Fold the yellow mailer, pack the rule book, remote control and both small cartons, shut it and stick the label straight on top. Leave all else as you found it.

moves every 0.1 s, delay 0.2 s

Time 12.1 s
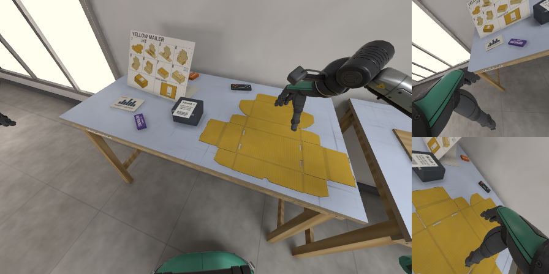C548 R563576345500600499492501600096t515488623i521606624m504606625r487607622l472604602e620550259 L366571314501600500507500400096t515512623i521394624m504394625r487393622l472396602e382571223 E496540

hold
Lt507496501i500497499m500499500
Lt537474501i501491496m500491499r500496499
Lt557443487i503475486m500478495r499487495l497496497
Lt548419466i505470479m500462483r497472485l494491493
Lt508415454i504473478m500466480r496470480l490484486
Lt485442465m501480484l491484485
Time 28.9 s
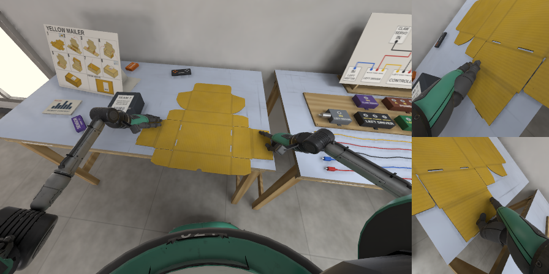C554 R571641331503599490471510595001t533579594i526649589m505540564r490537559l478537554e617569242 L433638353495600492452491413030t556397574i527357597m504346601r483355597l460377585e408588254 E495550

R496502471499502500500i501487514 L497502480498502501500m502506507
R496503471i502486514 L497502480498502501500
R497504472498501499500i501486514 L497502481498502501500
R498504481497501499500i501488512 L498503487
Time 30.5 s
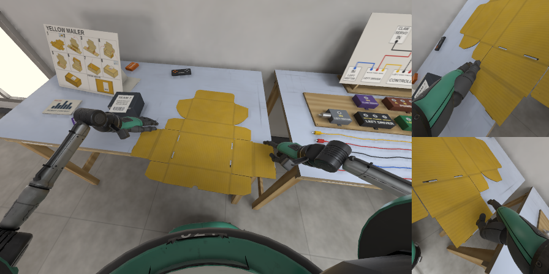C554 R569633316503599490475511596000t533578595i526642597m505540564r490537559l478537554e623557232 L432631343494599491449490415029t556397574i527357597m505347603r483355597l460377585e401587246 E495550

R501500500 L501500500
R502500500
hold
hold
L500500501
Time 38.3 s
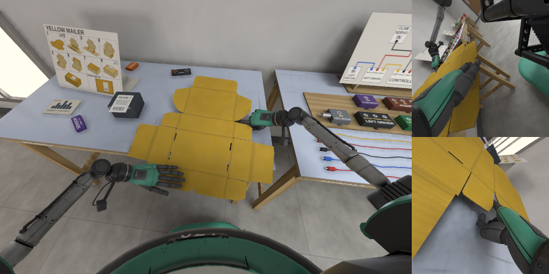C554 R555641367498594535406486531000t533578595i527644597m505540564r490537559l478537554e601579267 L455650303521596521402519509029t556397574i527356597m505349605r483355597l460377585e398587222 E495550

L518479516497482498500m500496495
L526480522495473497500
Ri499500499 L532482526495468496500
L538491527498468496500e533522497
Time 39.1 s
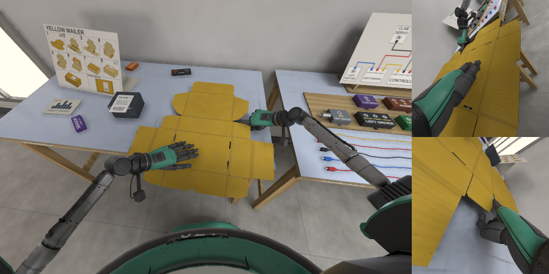C554 R555641367498594535406487531000t533578595i526643597m505540564r490537559l478537554e601579267 L473639318514596524415525454028t556397574i527356597m504350606r483355597l460377585e411595220 E495550

L509528504
Ri501499501 L501527500501499500500
Ri500502498 L499522499
Ri499505494 L499515498i500502503m502500500
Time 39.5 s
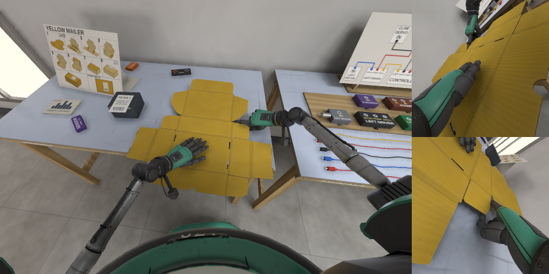C554 R555641367498594535406487532000t533578595i527642599m505540564r490537559l478537554e600579267 L484646325513594531427530438030t556397574i527356596m503347602r483355597l460377585e426601219 E495550

Ri498507491 Lt498500502m503500500
Ri497505493 Li500504505m503501501
Ri497505493 L499510498t500501503i501505506m504501501
Ri497506491 Lt499501503i501506507m504502501r500500501
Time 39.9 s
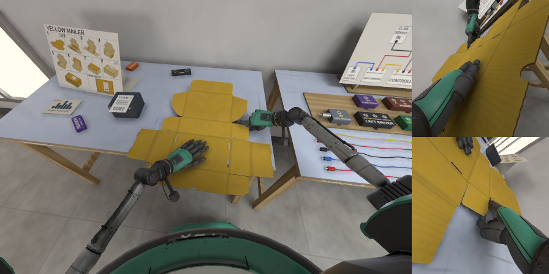C554 R555641367499594534406487532000t533579595i527641599m505540564r490537559l478537554e601579268 L484649325516593534429534439031t555395572i526353593m502344599r483355597l460377585e425601220 E495550

Ri498508489 L499513498t501502504m504502501
Ri500509489 L499516498m505502500
Ri501505495 L499518497i501507508m505501500
Ri503502498 Lm505500498
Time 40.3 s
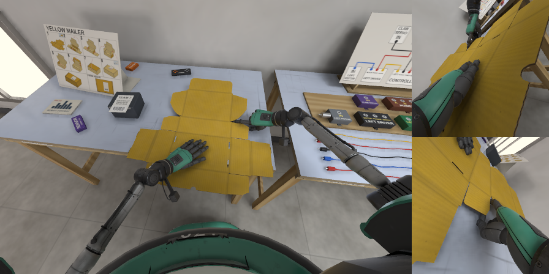C554 R555641367499594534406487531000t533579595i525643596m505540564r490537559l478537554e601579268 L484649325516593534429535439031t555395572i526353593m502344599r482355597l460377585e425601220 E495550

Ri504500500 L499516497t502503505i502508509m503504502r500501500
Ri505500500 Lt503504505i502509510m502505504
L498515497t502504506m500503504r500501501
Ri502502497 Li502510511m500503504r500500501
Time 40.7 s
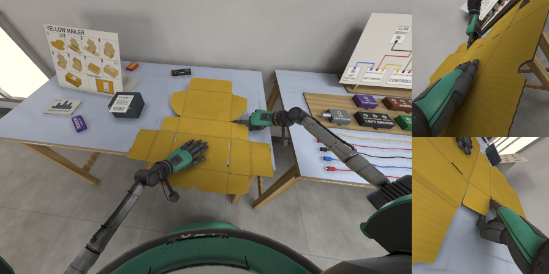C554 R556641367499594534406487532000t533578595i527643597m505540564r490537559l478537554e601579268 L485650325518592534430536439030t554393571i526353592m507344597r482354596l460377585e424601220 E495550

Ri500505493 Lt503505507i503510511m499503505
R499500501500498503500i498505493 Lt503505507i503510511r500501502
R498502504499495507500i497505492 Lt503506508i503511512m498504505r500501501
R497504507498493510500i496506491 Lt503506508m498504505
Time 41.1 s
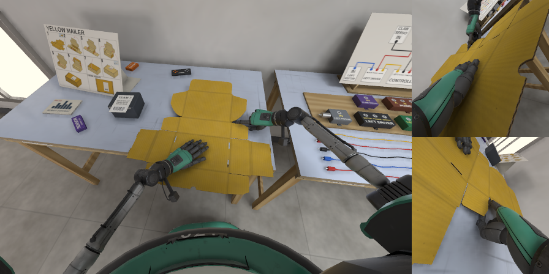C554 R555641367499594534406487532000t533578595i528642599m505540564r490537559l478537554e601579268 L485650326518592534430536439030t554394571i526353593m507345598r482354597l460377585e424600220 E495550

R496505509498492510500i496508490 L498516497i503512512m498504506
R494504510498493509500i495507492 L498516497t504507508i503512513
R492502511499494508500t500498502i494504496 Lt504507508i503512513m498503503r500499498
R490500511500495506500i494502498 Lt505507508i504513513m498504505r501498497
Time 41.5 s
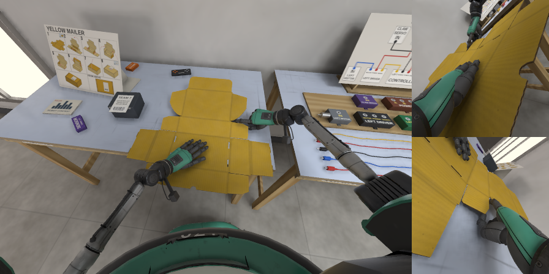C554 R554642369486594532405478524000t533580593i527643597m505540564r490537559l478537554e596581272 L485650326518592534430537439030t554395573i526355594m506345600r482356599l460377585e424601221 E495550

R489498510500495505500i495502498 Lt504507507i504512512r501498497
R489496510500495505500i496504495 L498517495t505507507i505512511m499504505r501498496
R490493509500496504500i497508491 L498516495t505507507i506512511r501498496
R491490508500497502500i499511487 Lr500497495
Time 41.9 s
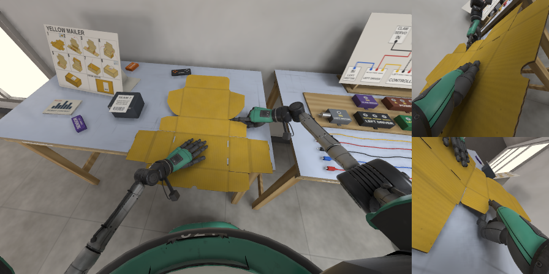C554 R551642372476593529406471515000t533580593i525639601m505540564r490537559l478537554e589580279 L485649326518592534431537438029t554396574i525356596m503346602r482357600l460377585e424601220 E495550

R492488507500497501500i500512484 Li507511511m501503503r499497496
R493488506500497502500i500509488 L499517494i508511510m502503503r499497497
Ri498505493 L499516494t505505505
Ri497505493 Li509511511m503503503
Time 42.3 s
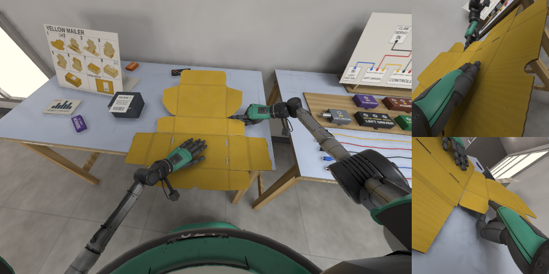C554 R548640375473592528405469509000t533578595i527643598m505540564r490537559l478537554e586579283 L484649326518592535431537438030t554397576i524357597m502347602r483357600l460377585e424601220 E495550

R498497502499501501500i495505493 Lr500499498
R498497502i493505493 L500516494t505505504i510511510m503503503r500500499
Ri492505492 Lt506505503i510511510m503503504r500501501
Ri491505492 Li511511509m504504504r500501501
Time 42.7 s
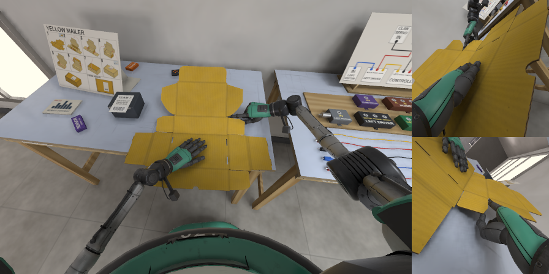C554 R547638375471592528405468507000t533578595i528643598m505540564r490537559l478537554e585578284 L484648326518592535431537437030t554397576i524357597m503347602r482354597l460377585e424601219 E495550

Ri491505492 L500518494t505504503i511512510m504503504
Ri492505492
R499497502i494506493 L501518493t504503503i510512511
Ri495506493 L501518493i510513512
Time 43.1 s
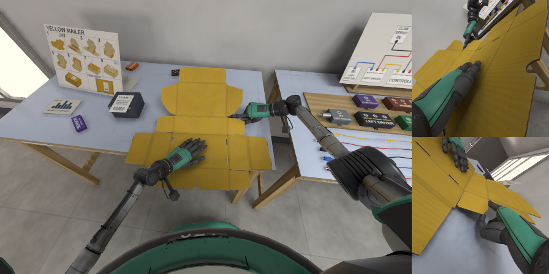C554 R547638375472592528405469507000t533578595i525641600m505540564r490537559l478537554e585578284 L484649326518592535432537437031t556397575i526356596m504346601r482355597l460377585e425601219 E495550

Ri497505493
Ri498505493
Ri499505493
Ri500506493 Lt505505503
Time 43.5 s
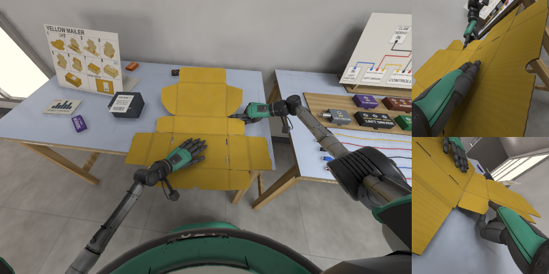C554 R547638375472592528405469507000t533578595i525641600m505540564r490537559l478537554e585578284 L484649326518592535432538437031t555396575i526356596m504345601r482355597l460377585e425601220 E495550

R500495501501498503500i499506493 L501517494
R500491499505492505500 L501518494t504504504i510514513
R498484496510485504500i496506493 L501518493t502503504
R496476494515480501500i495505493 L501518493t501503505
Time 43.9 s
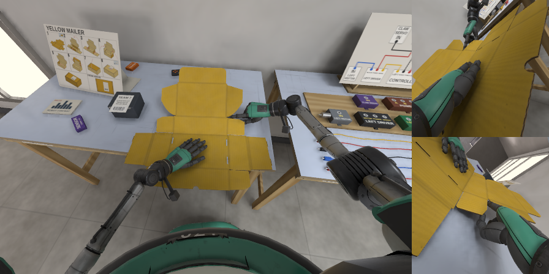C554 R547638375471591528405468505000t533578595i528640602m505540564r490537559l478537554e585578284 L484649326518592535432537437031t556397574i527356596m505346601r482355597l460377585e425601220 E495550

R495470491517478495500 L501519493t500503505
R495468486515479487500i501505493e524492490 Lt502504505m502504504
R495470480511484480500i503507491 Lt501503505i509515513
R496474474506491475500i505511487 Lt500503505m502504504
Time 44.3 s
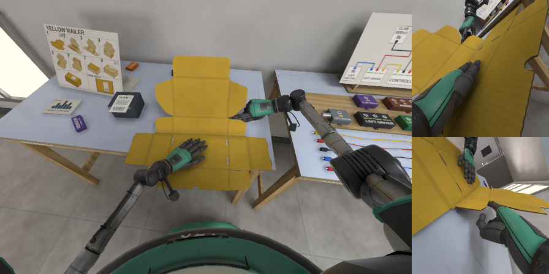C554 R545629373463585537408471475000t533578595i524638603m505540564r490537559l478537554e587577284 L484649326519592535432538437030t556396574i527356596m505346601r482355597l460377585e424601220 E495550

R499482469501498473500i506512485 Lt499503505i508515513m501504504
R501491465499505475500i507508490 Lt496502505
R501499462497510478500i506504493 L500519494
R501506462497513482500i505498503 Lm501504504
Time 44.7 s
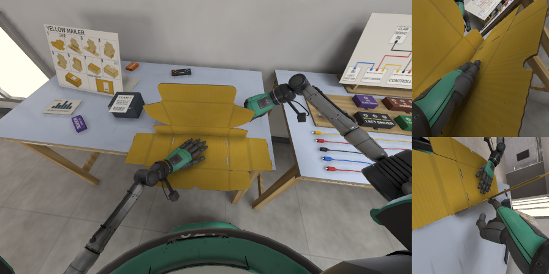C554 R545619363488589544409507460000t533578595i526646593m505540564r490537559l478537554e600572278 L484650326519592535432538438030t556396574i527356596m505347602r482355597l460377585e424601220 E495550

R501508470497512488500i502496506 Lt495502506i508515514
R501506484498506494500i501496505 Lm501504505
R501502502499499500500i501496505 Lt495502506m501505505
R500498521501491506500 Lt494502506
